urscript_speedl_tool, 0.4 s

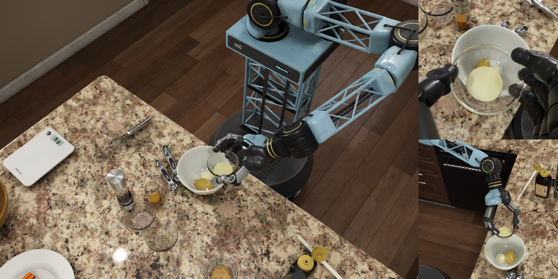R 12 1079 678, -75 64 14, 11 -8 99, 88, tips 0 -56 176, 30 39 178, 0 55 178, -30 46 178. Camera 2154, -3 81 58, 100 3 0

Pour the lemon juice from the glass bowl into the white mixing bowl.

speedl(in_tool([0.009, 0.001, 0.003, 0.16, -0.58, 0.11]), a=5)
rq_move(133)
set_thumb([0.000, 0.000, 0.000])
set_index([0.000, 0.000, 0.000])
set_middle([0.000, 0.000, 0.000])
set_ring([0.000, 0.000, 0.000])
